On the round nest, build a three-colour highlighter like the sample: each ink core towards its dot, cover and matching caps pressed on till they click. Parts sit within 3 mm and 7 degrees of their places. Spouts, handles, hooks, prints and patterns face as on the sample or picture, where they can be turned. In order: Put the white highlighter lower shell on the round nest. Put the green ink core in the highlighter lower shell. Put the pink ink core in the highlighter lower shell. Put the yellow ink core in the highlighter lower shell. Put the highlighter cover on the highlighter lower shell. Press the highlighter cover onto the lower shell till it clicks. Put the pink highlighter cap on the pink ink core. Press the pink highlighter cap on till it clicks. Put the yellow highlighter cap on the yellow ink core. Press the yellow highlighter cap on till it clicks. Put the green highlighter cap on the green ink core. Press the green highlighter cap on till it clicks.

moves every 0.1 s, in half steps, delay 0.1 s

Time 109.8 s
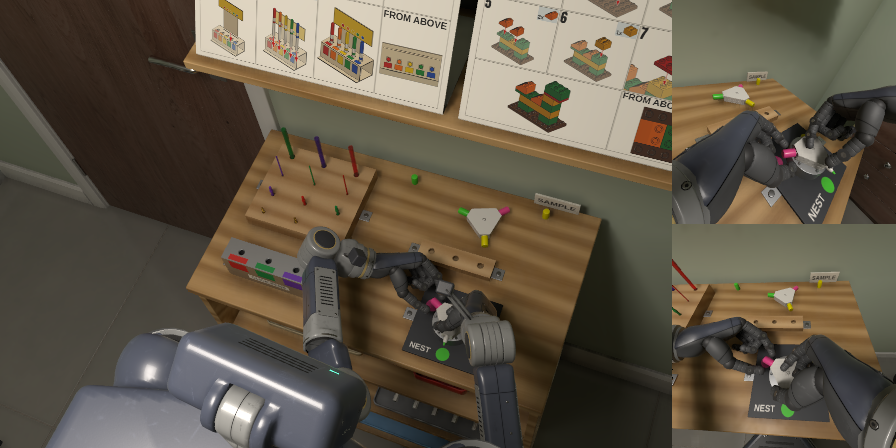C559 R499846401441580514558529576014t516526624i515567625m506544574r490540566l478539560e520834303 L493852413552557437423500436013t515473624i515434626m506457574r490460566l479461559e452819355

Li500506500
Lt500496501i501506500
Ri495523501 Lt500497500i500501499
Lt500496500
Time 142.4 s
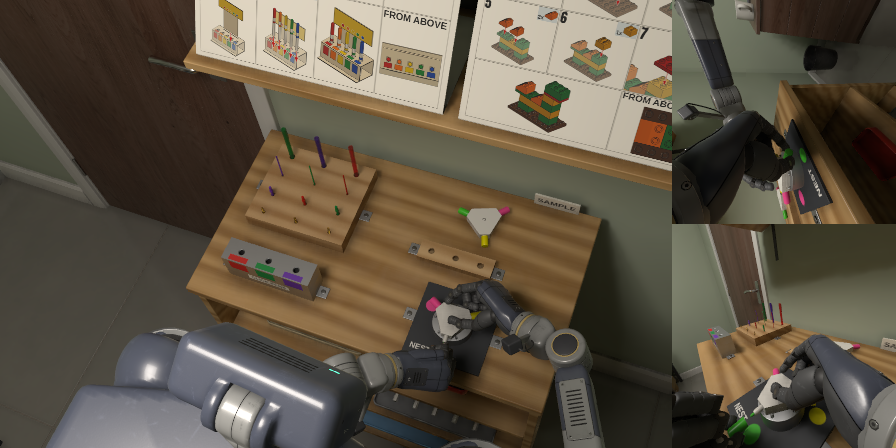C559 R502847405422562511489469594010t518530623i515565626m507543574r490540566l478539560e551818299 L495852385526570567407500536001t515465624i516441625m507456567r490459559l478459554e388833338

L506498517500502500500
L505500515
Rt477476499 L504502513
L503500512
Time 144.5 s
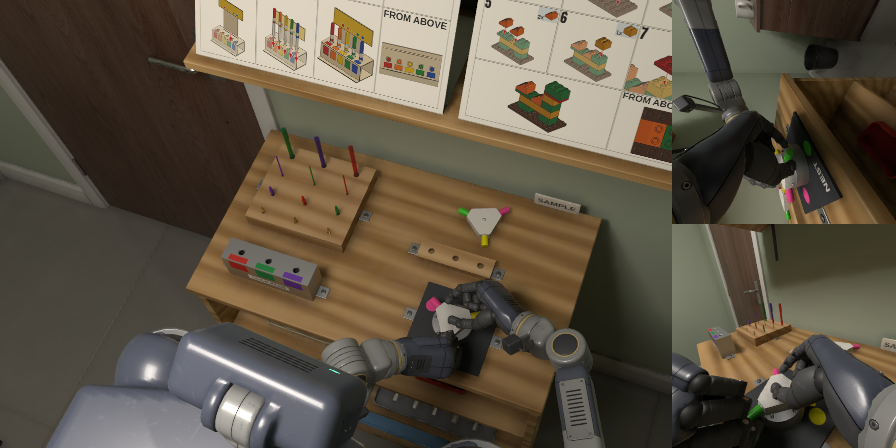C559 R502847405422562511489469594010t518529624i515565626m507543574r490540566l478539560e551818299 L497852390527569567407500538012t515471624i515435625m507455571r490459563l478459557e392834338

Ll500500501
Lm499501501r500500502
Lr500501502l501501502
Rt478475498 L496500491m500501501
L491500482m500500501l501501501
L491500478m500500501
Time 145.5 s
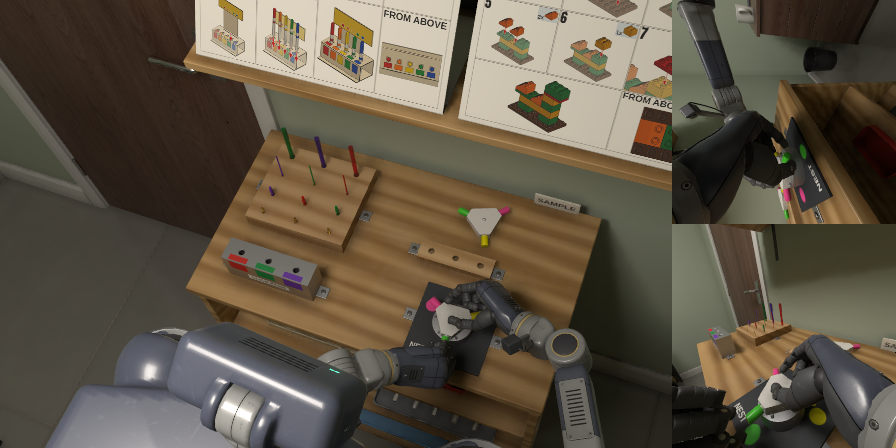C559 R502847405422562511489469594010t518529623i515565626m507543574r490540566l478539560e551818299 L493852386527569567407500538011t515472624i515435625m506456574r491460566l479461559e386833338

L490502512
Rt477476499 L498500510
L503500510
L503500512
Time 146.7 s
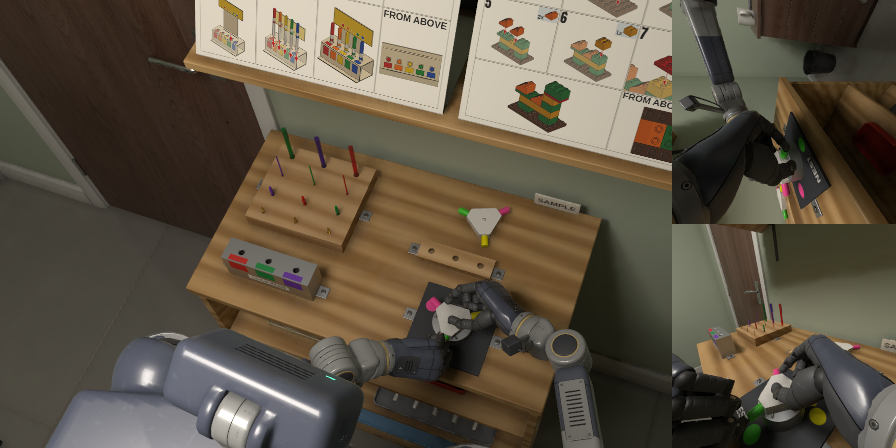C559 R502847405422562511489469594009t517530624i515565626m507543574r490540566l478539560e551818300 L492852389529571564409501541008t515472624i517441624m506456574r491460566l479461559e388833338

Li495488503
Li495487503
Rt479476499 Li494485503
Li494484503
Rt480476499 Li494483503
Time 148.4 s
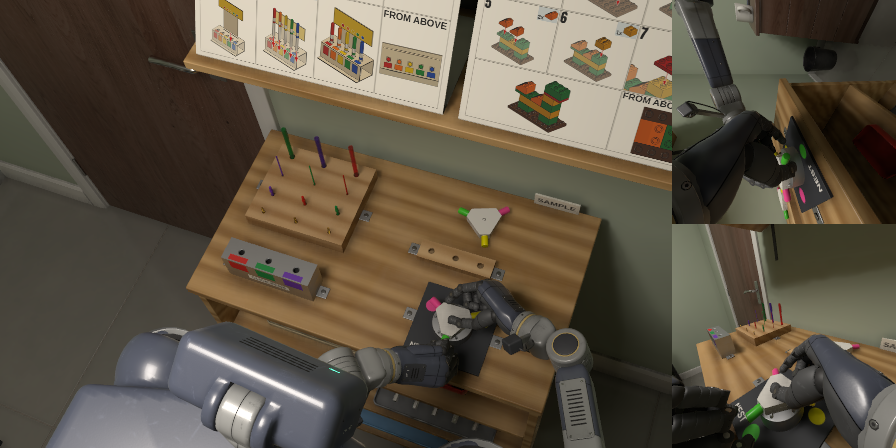C559 R502847405422562511489469594010t518529624i515565626m507543574r490540566l478539560e551818300 L495852386527569567407500538017t515474624i514428626m506456574r491460566l479461559e387833338

L511500528
Rt479476498 L507500519
Li500501500
hold
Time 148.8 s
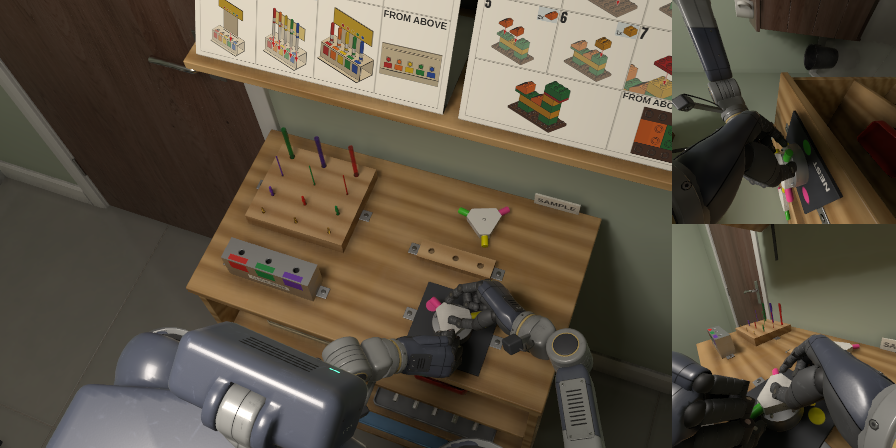C559 R502847405422562511489469594010t518530624i515565626m507543574r490540566l478539560e551818299 L497852390527570567407500538014t515474624i515432626m506456574r491460566l479461559e392834339

Rt478476499 Lt500497500i500505500
Lt500495500i500506500
Li501506500
Lt500496500i501506500
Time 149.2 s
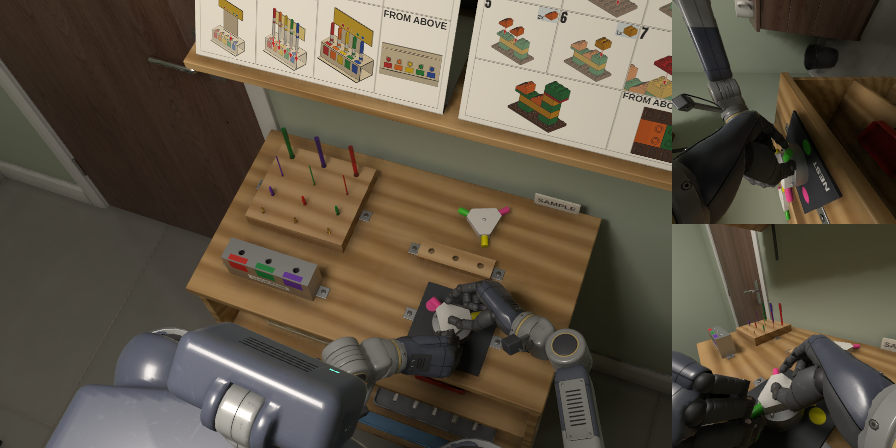C559 R502847405422562511489469594010t518529623i515565626m507543574r490540566l478539560e551818299 L497852390527569567407500538009t515470624i515437626m506456574r491460566l479461559e392834339

Lt500496500i501506500
Lt500496500i501506500
Lt500495500i500502500
Rt478476500 Lt500499500i500503499
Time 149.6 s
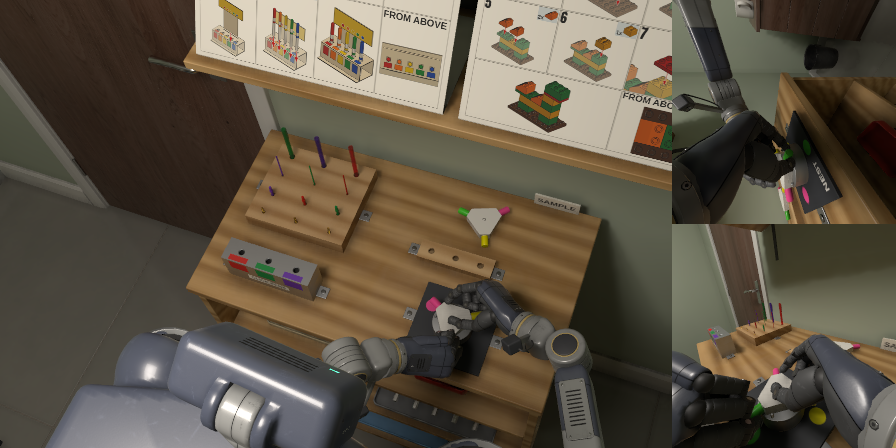C559 R502847405422562511489469594010t518529623i515565626m507543574r490540566l478539560e551818299 L497852390527569567407500538003t515467625i516442626m506456574r491460566l479461559e392834339

Lm500500499r500500499l500500499
Lt500500499
Rt478477500 L498500496r500500498
Rt478477499 L497500495m500500499
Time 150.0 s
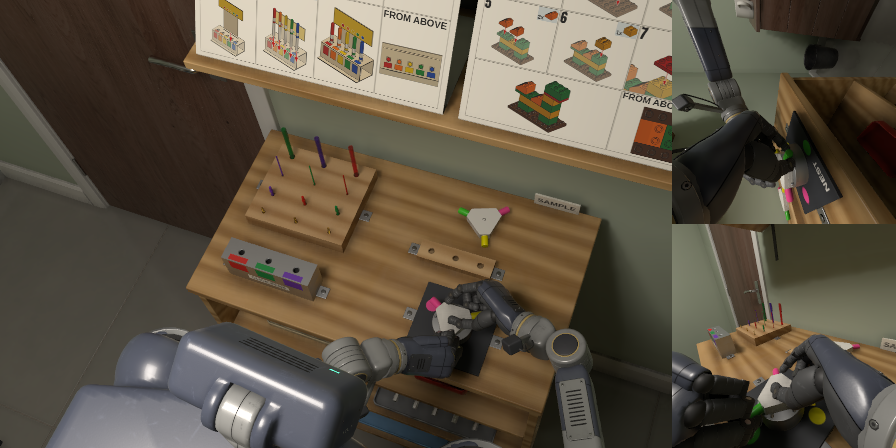C559 R502847405422562511489469594009t518530624i515565626m507543574r490540566l478539560e551818299 L497852390527569567407500538004t515468625i516442626m506456573r491460565l479461559e392834339

L496500495
hold
Rt477476499 L499500498
hold
hold
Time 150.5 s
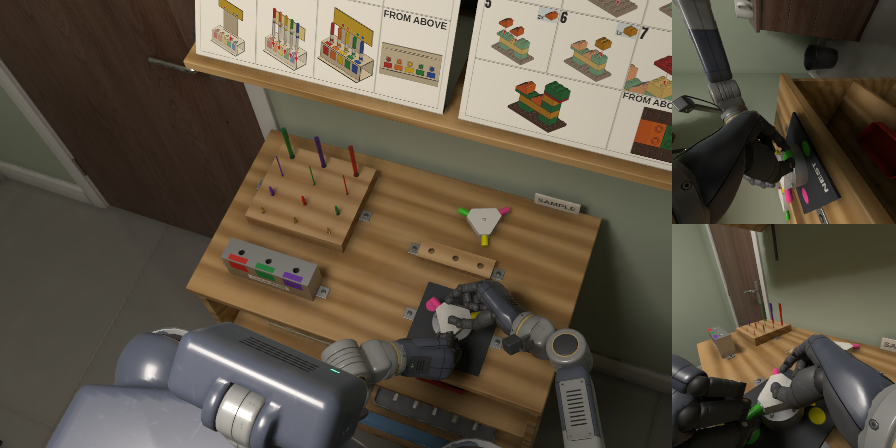C559 R502847405422562511489469594009t518530624i515565626m507543574r490540566l478539560e551818299 L496852389527569567407500538004t515468624i516442626m506456573r491460564l479461558e391834339

R496508495 L494496487i500502500
R496492495500500496500t477472497i500504499e513490496 L488492475497498499500t500499500i500501500
R504476494497506495500t480463494i500513499 L484486477488490495500t500501500i500499500
R513464489496514495500t484458491i500519500 L483482488480482492500t500503500i500498500
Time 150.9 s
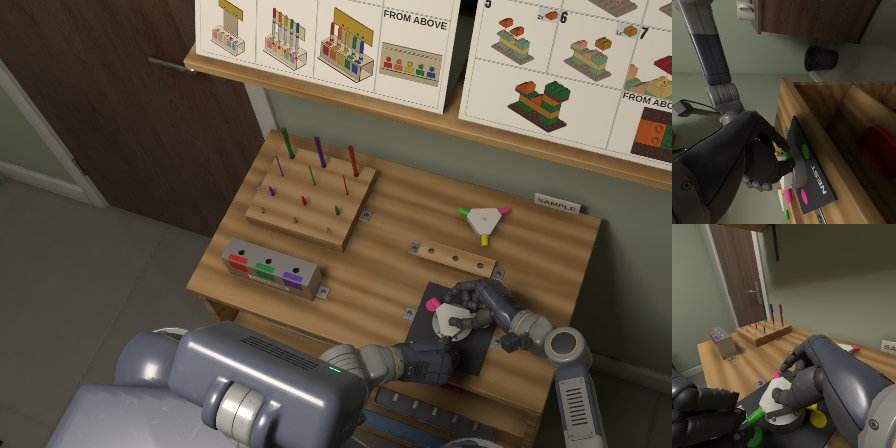C559 R502845405423563511489470595019t509521625i515567625m507543574r490540566l478539560e552817299 L495851386527571566407501536003t515467624i516442626m506456573r491460564l479461558e389834339

R527464482493524495500t492467491 L483478497475478490500t500510500i499488499m500500501r500500501
R540466476489532496500t507499500 L482478504475476490500t500517500i499481499l500500501
R548474475488534497500t514519506e539440452 L481478511474476488500t500522500i499476499
R550484475487534495500t513521506e542430459 L479480517472476489500t500515500m500500501r499500501
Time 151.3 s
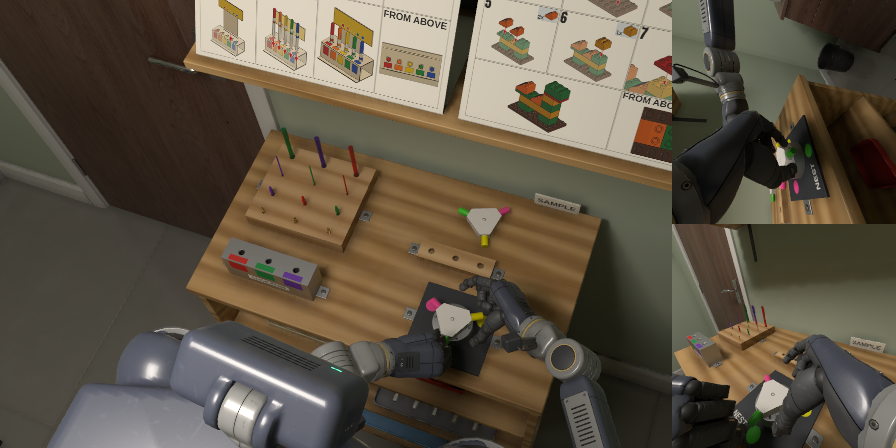C559 R509838402428566521507477597059t501489620i515584625m507543574r490540566l478539560e559809291 L491847386522580556403514519022t515479624i515428625m506456573r491460565l479461559e387833337

R551494477487534495500t509515503 L481482520472476489500
R550496475485534496500t506507501 L483486524474476488500
R550498475485534496500 L484486526474476488500
R550498475488534497500 L485486525472476489500
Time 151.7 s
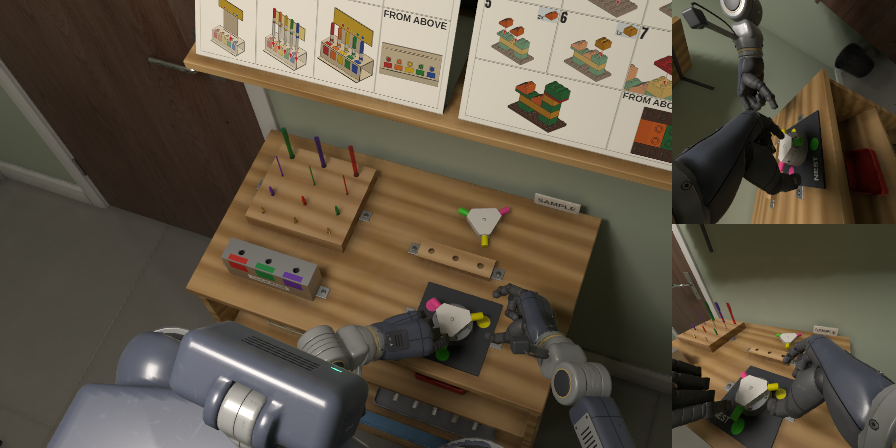C559 R521836397437572531531487594041t514508624i515584625m507543574r490540566l478539559e567794283 L487844390521588542403524497040t515491624i515415625m506456574r490460566l479461559e389833336

R550500475488536497500 L485486525472476489500
R553498476487536495500 L484488526474476488500
R554498478484534494500 L484490526475476490500
R552496479485534496500 L485490528475476490500
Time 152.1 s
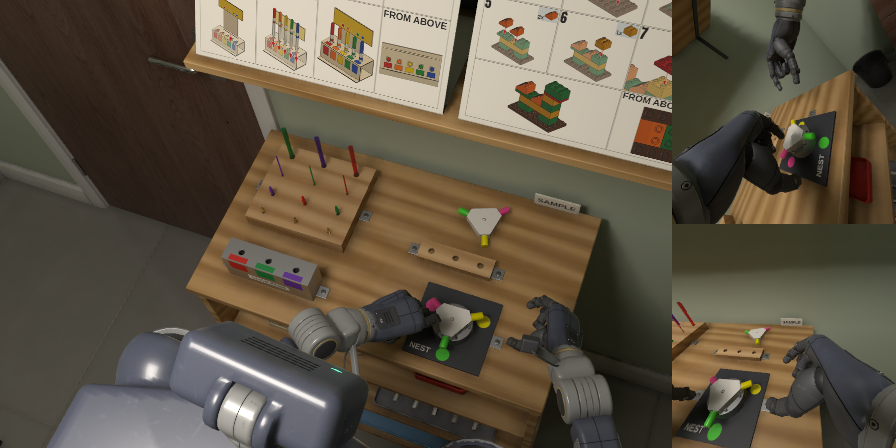C559 R534836392449576539555494583040t515509625i515584625m507543574r490540566l478539559e559800273 L484841396522594527408529474041t515491624i515415625m506456574r490460566l479461559e392834336

R546494480489532496500 L485492529472476489500
R538492482489526496500 L485492528472476489500
R525492488492518497500 L485490528474476488500
R513496494495510498500 L485492528474476488500
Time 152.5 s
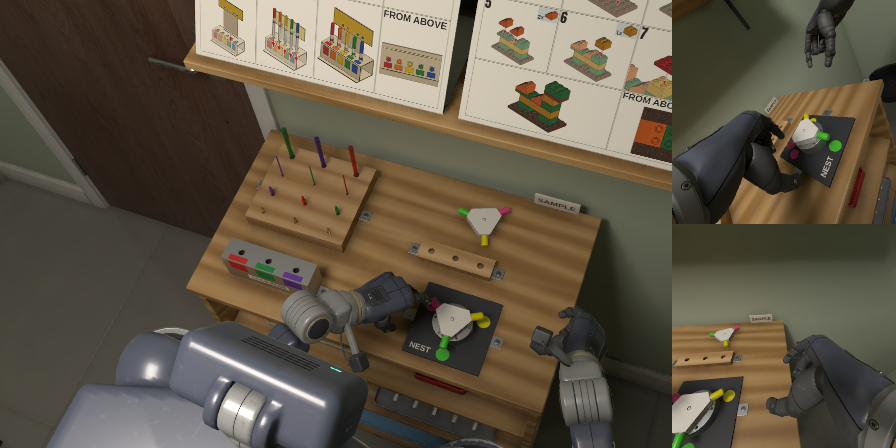C559 R544835388459581542572500570040t515509625i515584625m507543574r490540566l478539559e553806270 L482839401526596512417529452041t515491624i515415625m506456574r490460566l479461559e397835337

R505498496 L485492528472476489500
L483492528472476489500
L482492527474476488500
L482494527475476490500
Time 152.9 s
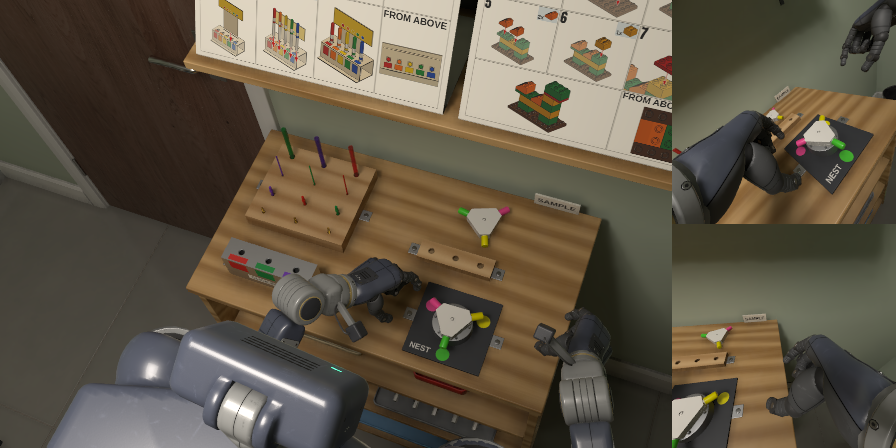C559 R545835388461582542574501568040t515509625i515584625m507543574r490540566l478539559e552807270 L479838407534594498430523432041t515491624i515415625m506456574r490460566l479461559e402835339

L483494524475476490500
L481494525472476489500
L482494527472476489500
L481494525475476490500
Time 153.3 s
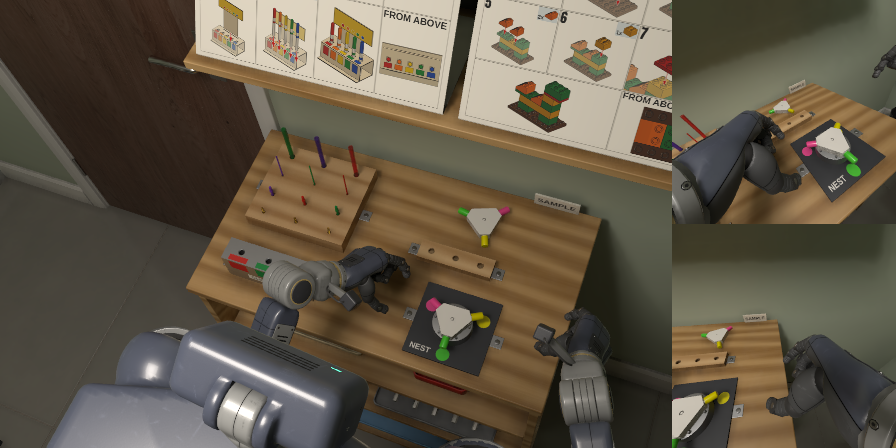C559 R545835388461582542573501568040t515509625i515584625m507543574r490540566l478539559e552807270 L476836412543589486446513417041t515491624i515415625m506456574r490460566l479461559e406836341

L481494520478478491500
L484496517480482492500
L488496512486488494500
L490498507491492495500
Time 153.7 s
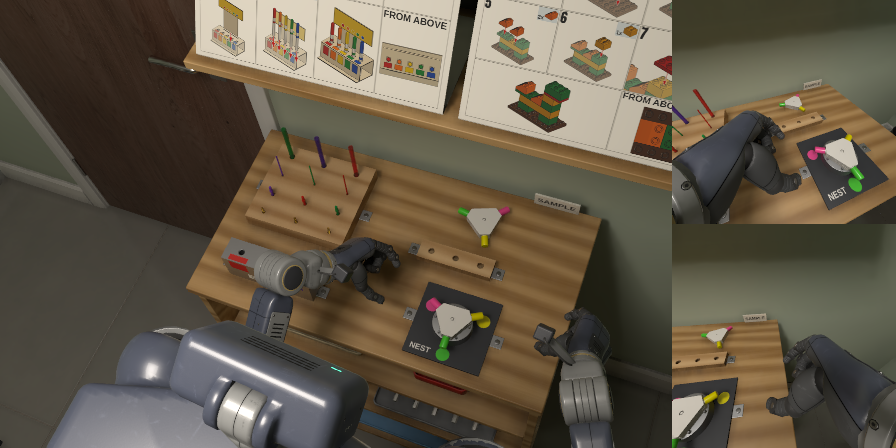C559 R545835388461582542573501568040t515509625i515584625m507543574r490540566l478539559e552807270 L473835417552583479459502409041t515491624i515415625m506456574r490460566l479461559e409836343

L495498503
hold
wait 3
L496498497
hold
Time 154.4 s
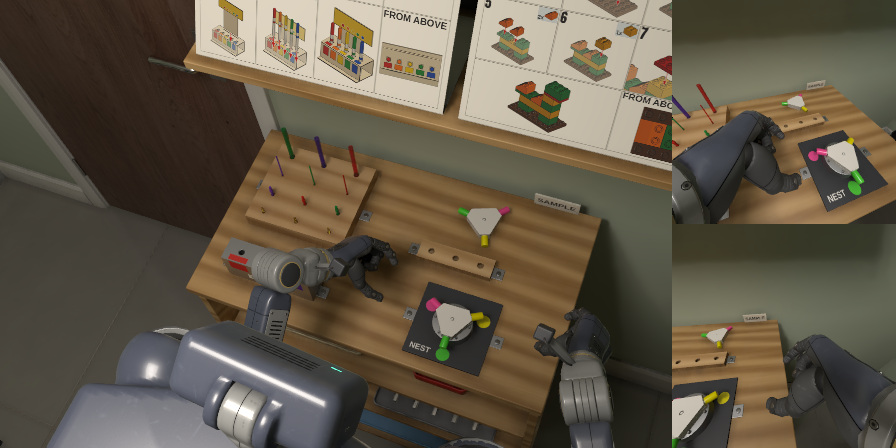C559 R545835388461582542573501568040t515509625i515584625m507543574r490540566l478539559e552807270 L472835417553582478462500408041t515491624i515415625m506456574r490460566l479461559e410836344

hold
hold
hold
hold
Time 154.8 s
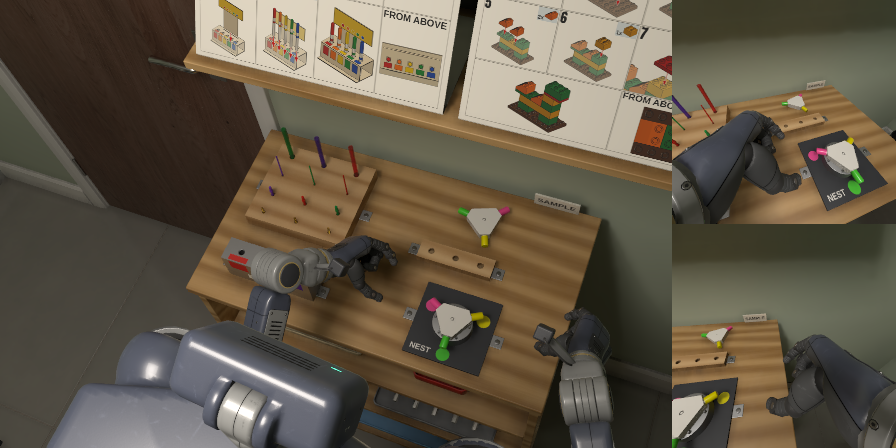C559 R545835388461582542573501568040t515509625i515584625m507543574r490540566l478539559e552807270 L472835417553582478462500408041t515491624i515415625m506456574r490460566l479461559e410836344

hold
hold
hold
hold
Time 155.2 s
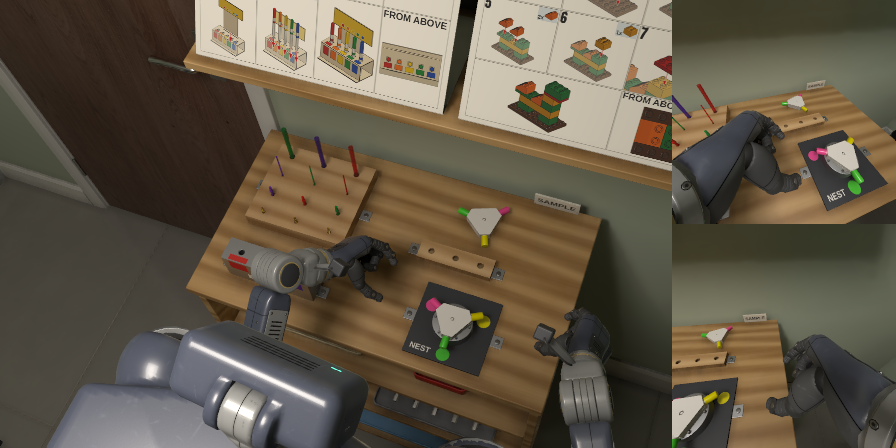C559 R545835388461582542573501568040t515509625i515584625m507543574r490540566l478539559e552807270 L472835417553582478462500408041t515491624i515415625m506456574r490460566l479461559e410836344

done
